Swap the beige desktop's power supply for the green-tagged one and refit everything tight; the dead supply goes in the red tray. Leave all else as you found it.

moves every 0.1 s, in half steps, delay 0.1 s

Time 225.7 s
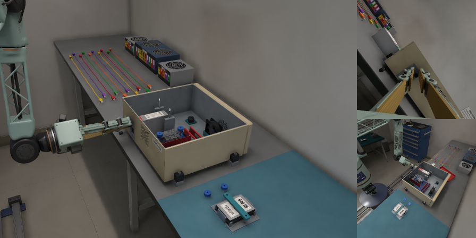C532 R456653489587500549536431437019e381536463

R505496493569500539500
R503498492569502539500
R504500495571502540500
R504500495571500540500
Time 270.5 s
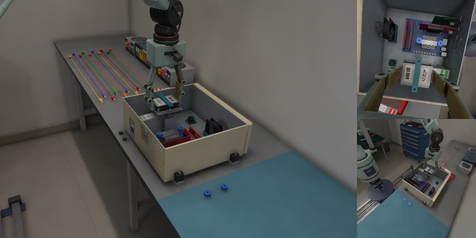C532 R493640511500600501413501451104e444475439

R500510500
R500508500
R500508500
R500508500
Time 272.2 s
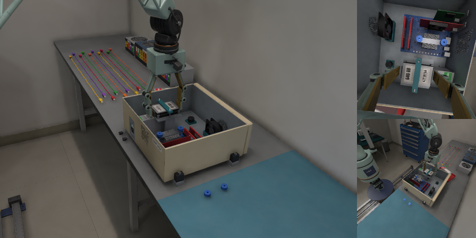C532 R493648511500600500413500451122e446479442

hold
R499498502
R499490502
R500476500
R499450497
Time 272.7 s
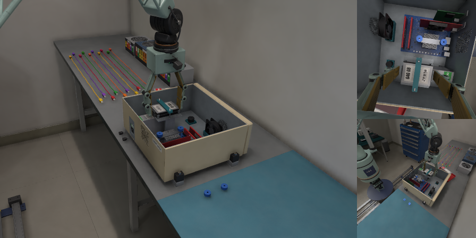C532 R493646511500600501413501451122e446478441

R499428497500500500494
R504422495
R508436488498498499489
R524460468497496501500
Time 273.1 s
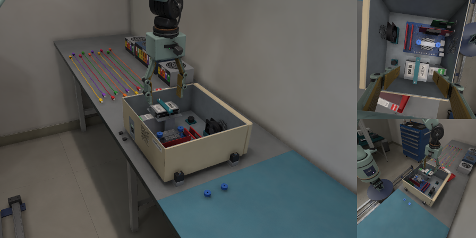C532 R493632510501600501413501451112e442471436

R539482444497494501493
R554498424499490502500
R558500414500488500494
R562500409500486500500
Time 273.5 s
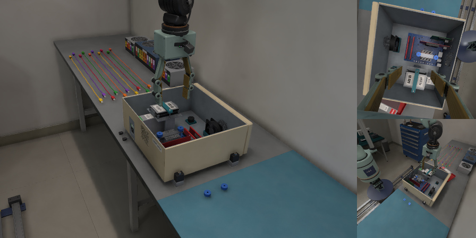C532 R504628495500600501417501445098e447465425

R564500410498486499494
R563500412498486499500
R562500409496486499493
R562500407496486499500
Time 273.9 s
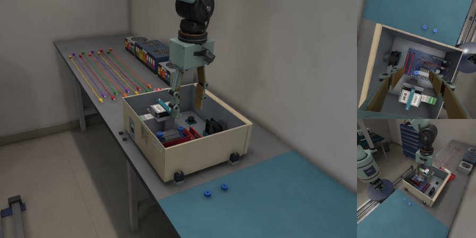C532 R515628477500600502422501437089e453463417

R562500409496484499494
R562500409496484499500
R563500412498486499493
R563506412498486499500
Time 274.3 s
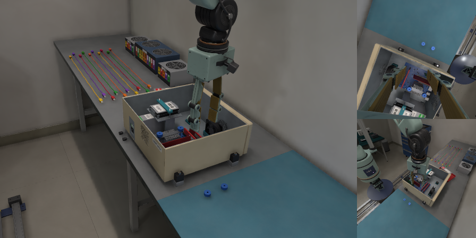C532 R528628458500600501430501428075e461462406

R561512411496484499491
R556532420496482499500
R551556429497480497492
R538580448499482497500
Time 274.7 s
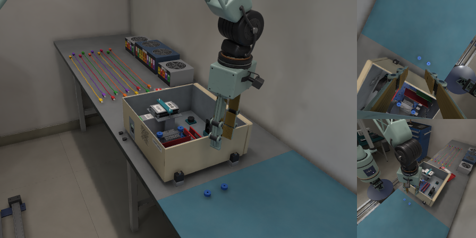C532 R541633440499600501440500420058e470463396

R522596467499486497495
R512600485497490497500
R502592494497494497500
R497568501
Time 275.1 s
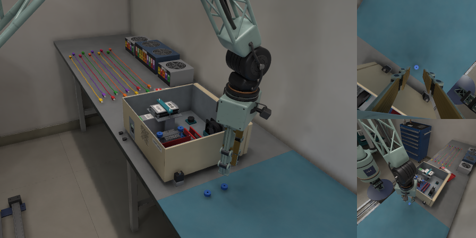C532 R546653433499600500448500414048e482474397

R497546501
R499520502
R499506502501500498497
R499500502
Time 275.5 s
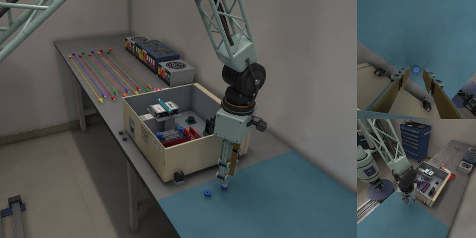C532 R546661433500600500449500414048e486480400

R500500500500500500500
hold
hold
R499510502500500500495
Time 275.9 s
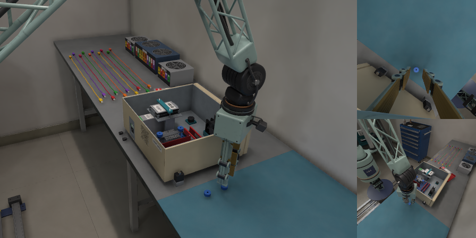C532 R545661433500600500449500414045e486480400

R499522502500500500487
R499538502
R500544500
R500538500
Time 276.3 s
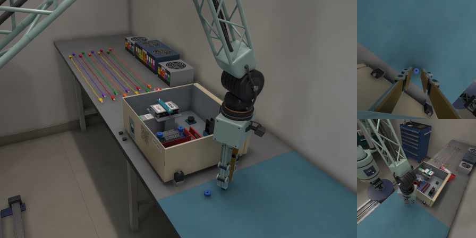C532 R545667433500600500449500414032e488483401

R500524500
R500510500
hold
hold
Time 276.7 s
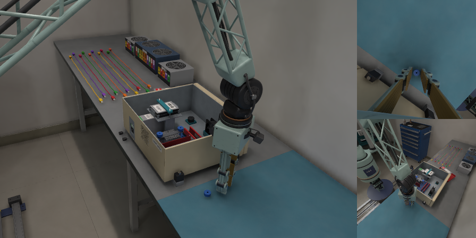C532 R545672433500600500449500414032e491487403

R500498500500500500484
R500500500
hold
hold
